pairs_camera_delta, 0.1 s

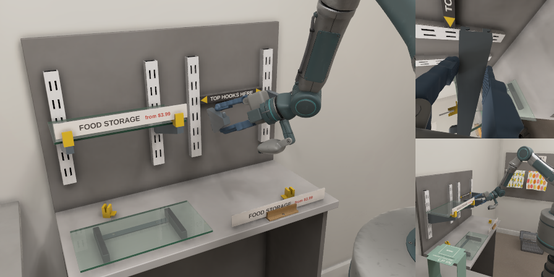R 51 -31 1095, -80 28 53, 31 95 -5, 50. Base. Camera 602, -2 -93 -36

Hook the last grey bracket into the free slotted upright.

position x=-15 y=-8 z=-1 rotation rx=+3.1 ry=-12.6 rz=+6.1 grip=-9 | base forward=+0 left=+0 turn_left=+0.0
